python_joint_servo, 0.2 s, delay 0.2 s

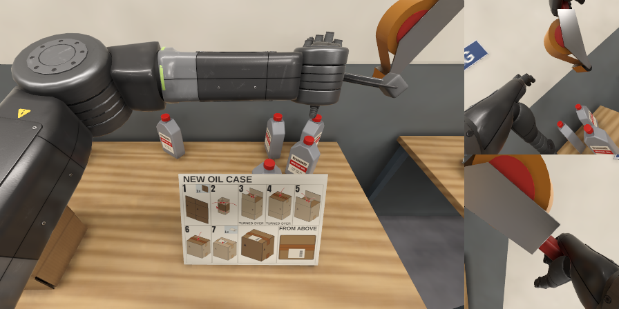R joints 119 50 -88 61 61 -61 -37, 642 -519 1414, 43 -74 -52, 88 48 4, 11, tips 3 14 126, 20 41 65, 5 40 65, -10 34 62, -20 33 60. L joints 107 -3 -92 84 35 -66 83, 542 -206 1261, 55 -22 -81, -75 30 -59, 96, tips 15 36 106, 21 -130 107, 4 -130 108, -12 -131 105, -31 -124 84. Torso joints 385. Base. Head 0 43. Camera 77 -4 1481, 72 0 -69, 0 -100 0
right.servo_j([2.070, 0.879, -1.533, 1.059, 1.069, -1.060, -0.646])
right.gripper.move(0.011)
right.move_thumb(0.003, 0.014, 0.126)
right.move_index(0.020, 0.041, 0.065)
right.move_middle(0.005, 0.040, 0.065)
right.move_ring(-0.010, 0.034, 0.062)
right.move_little(-0.020, 0.033, 0.060)
left.servo_j([1.862, -0.054, -1.606, 1.466, 0.607, -1.146, 1.453])
left.gripper.move(0.096)
left.move_thumb(0.015, 0.036, 0.106)
left.move_index(0.021, -0.130, 0.107)
left.move_middle(0.004, -0.130, 0.108)
left.move_ring(-0.012, -0.131, 0.105)
left.move_little(-0.031, -0.124, 0.084)
torso.move(0.385)
base.move(0.000, 0.000, 0.000)
head.move(-0.001, 0.759)

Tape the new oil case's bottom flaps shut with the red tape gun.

right.servo_j([2.073, 0.871, -1.528, 1.040, 1.088, -1.072, -0.655])
right.gripper.move(0.000)
right.move_thumb(0.003, 0.022, 0.126)
right.move_index(0.021, 0.043, 0.060)
right.move_middle(0.005, 0.042, 0.058)
right.move_ring(-0.011, 0.036, 0.055)
right.move_little(-0.019, 0.036, 0.055)
left.servo_j([1.861, -0.049, -1.605, 1.474, 0.606, -1.147, 1.454])
left.move_thumb(0.015, 0.037, 0.106)
left.move_middle(0.003, -0.131, 0.108)
head.move(-0.004, 0.759)
